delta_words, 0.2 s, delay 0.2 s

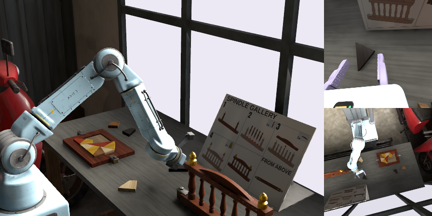R 85 789 1446, 49 67 56, 75 1 -67, 71. Base. Camera 842, 0 36 93, 100 1 0

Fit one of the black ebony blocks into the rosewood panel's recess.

R right 3 down 9 away 13 tipaway 0 close 6 B500500500
